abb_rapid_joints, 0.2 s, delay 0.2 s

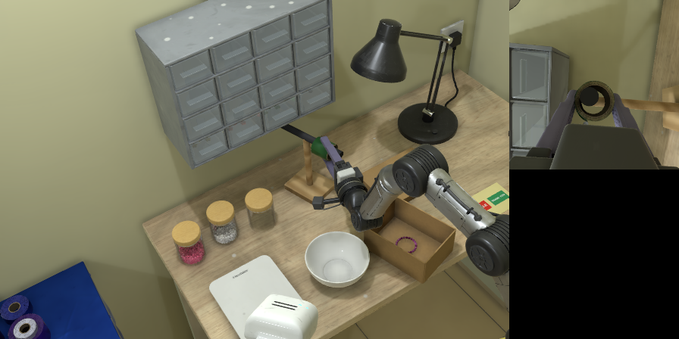R joints -6 40 30 88 19 -68 83, 672 -7 943, 98 -21 0, 0 0 -100, 45. Camera -313 610 2067, 65 -28 -71, -49 -86 -12
MoveAbsJ [-5.6,39.7,29.6,87.9,18.9,-68.3,83.0], vmax, fine, tool0;
g_MoveTo 45.3;

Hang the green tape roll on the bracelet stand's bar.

MoveAbsJ [-5.5,39.8,29.6,87.8,18.8,-68.2,83.1], vmax, fine, tool0;
g_MoveTo 76.3;
